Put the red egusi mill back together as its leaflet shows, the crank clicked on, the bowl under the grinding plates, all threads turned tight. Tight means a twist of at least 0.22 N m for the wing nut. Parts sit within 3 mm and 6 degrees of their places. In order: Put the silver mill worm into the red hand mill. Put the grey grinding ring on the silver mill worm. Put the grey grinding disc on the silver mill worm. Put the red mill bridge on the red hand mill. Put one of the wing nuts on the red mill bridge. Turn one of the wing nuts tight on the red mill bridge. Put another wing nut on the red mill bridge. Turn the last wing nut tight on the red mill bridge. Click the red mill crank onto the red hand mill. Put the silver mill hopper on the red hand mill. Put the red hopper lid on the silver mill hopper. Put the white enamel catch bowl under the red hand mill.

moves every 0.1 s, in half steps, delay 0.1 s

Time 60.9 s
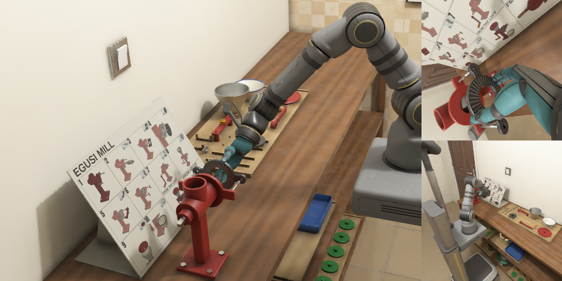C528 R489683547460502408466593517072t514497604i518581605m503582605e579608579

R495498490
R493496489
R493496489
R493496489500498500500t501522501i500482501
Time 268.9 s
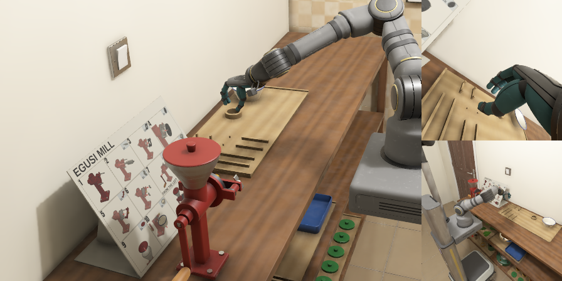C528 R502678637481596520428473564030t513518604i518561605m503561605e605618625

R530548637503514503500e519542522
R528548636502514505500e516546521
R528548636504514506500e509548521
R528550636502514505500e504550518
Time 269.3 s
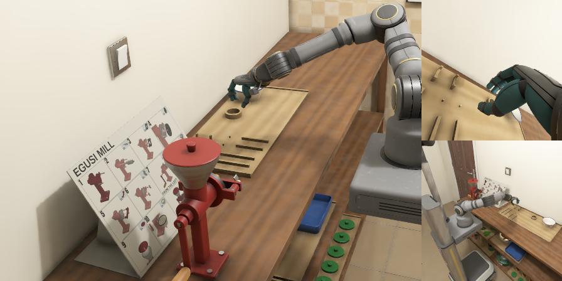C528 R507687661481595523435470570030t513518604i518561605m503561605e609625629

R528548635503514503500e496550518
R526544623502512505500e492548514
R521536608503510503500e488544510
R517528581503508503500
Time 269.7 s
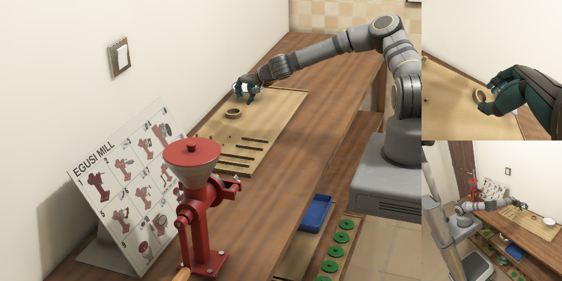C528 R512697687480595526442467575030t513518604i518561605m503561605e608635633

R511518555
R505508527501504503500
hold
R499500502
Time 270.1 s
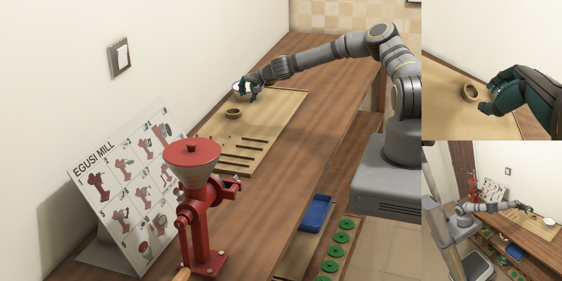C528 R514700696480594527445466576030t513518604i518561605m503561605e607638633

hold
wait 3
R499500497
hold
hold
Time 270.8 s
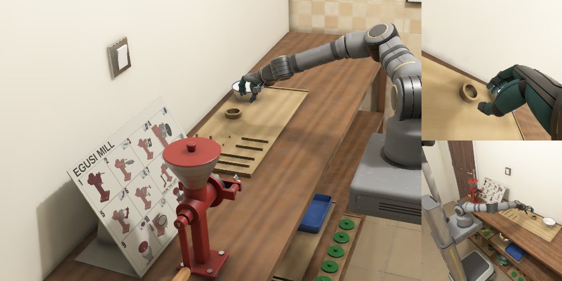C528 R514700697480594528446466577030t513518604i518561605m503561605e607639633

hold
B500499500
B500492500
B501477500
B501461500
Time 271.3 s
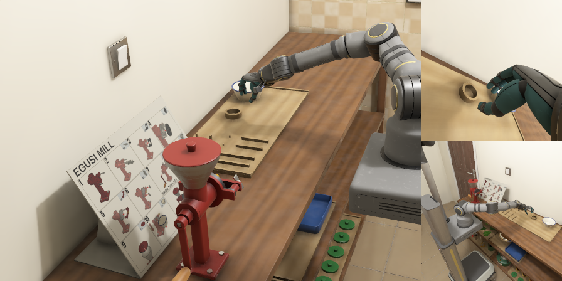C528 R515700699480594528445466576030t513518604i518561605m503561605e608639636

B501448500
B501442500
B502441500
B502447500
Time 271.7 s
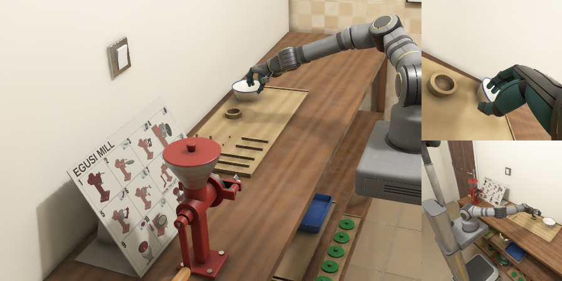C528 R523700717480594528446466577030t513518604i518561605m503561605e614639651

B501457500
B500472500
hold
hold
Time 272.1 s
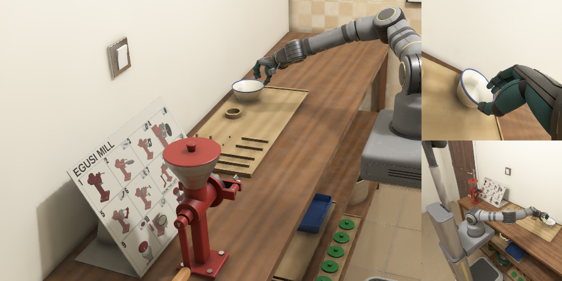C528 R529700732480594527446466577030t513518604i518561605m503561605e621639668

hold
hold
hold
hold
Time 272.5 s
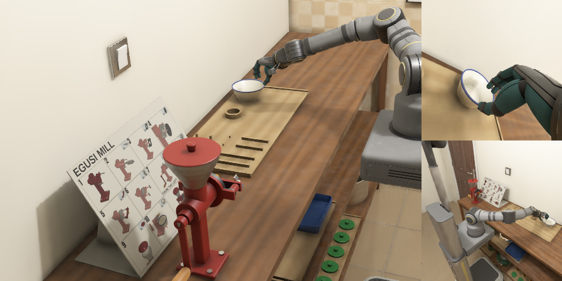C528 R529700732480594527446466577030t513518604i518561605m503561605e622639668

hold
R496508500
R492518504t500505500i500497500m501498500
R487532506t500501500i500498500
R486542508t500505500i500497500
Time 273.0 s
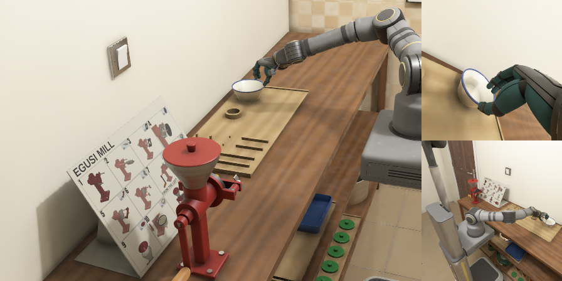C528 R528702732480594527446466577027t513520604i518559605m503560605e620640668

R486548508t501511498i500493499m500495499
R488550508t500499500i500500501m499500500
R493542508i500502500
R496532505t499494501m500502500
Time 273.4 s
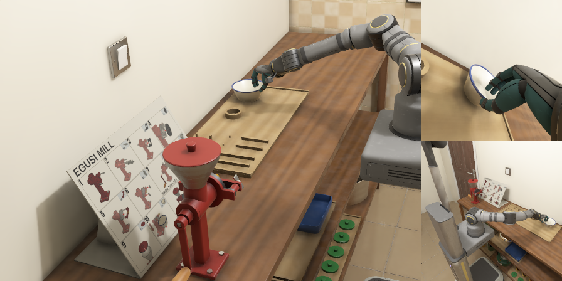C528 R526710733480594527445466577019t513525604i518556605m503557605e616646669

R499520504e497522501
R499512502
R499506502
hold
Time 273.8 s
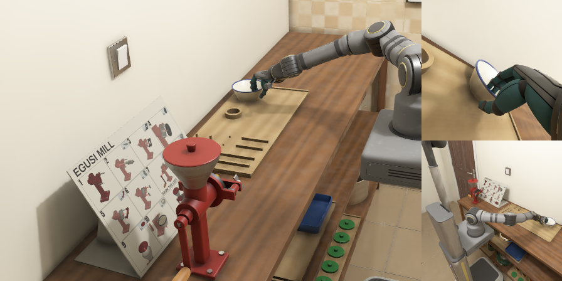C528 R526714734480594527445466577026t513520604i518559605m503559605e616649669

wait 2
Rt500505500i500496500m500496500
hold
Rt500505500i500496500m500496500
Rt500504500i500496500m500496500
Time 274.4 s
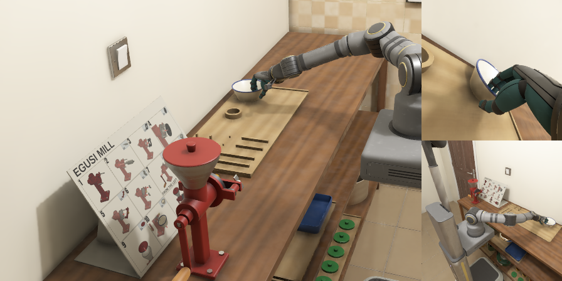C528 R526714734480594527445466577021t513523604i518556605m504556605e616649669

Rt500504500i500496500m500496500
Rt500504500i500496500m500496500
Rt500504500i500496500m500496500
Rt500504500i500496500m500496500
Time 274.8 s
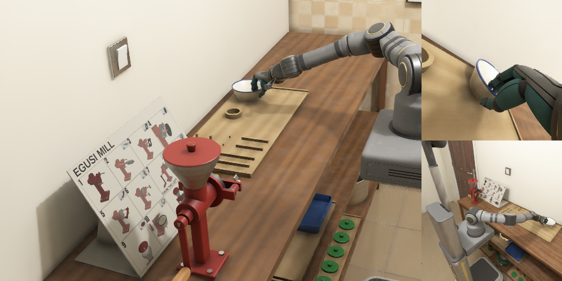C528 R526714734480594528445466577011t513528604i518551605m504551605e616649669

Rt500504500i500496500m500501500
Rt500504500i500495500
Rt500504500i500495500m500502500
Rt500504500i499500500
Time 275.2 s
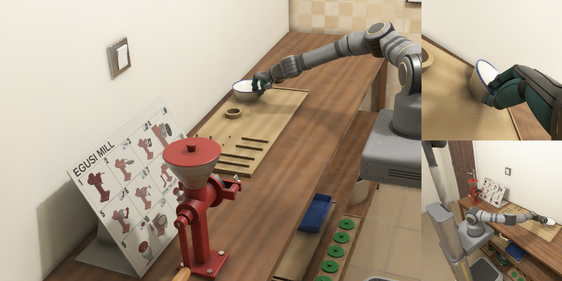C528 R526714734480594528446466577005t513532605i518548605m504551605e616649669

Rt500502499i500498499m500499500
Rt500508497i499494497m500497499
Rt501513494i499489496m500495498
R498500499t501514494i499489496
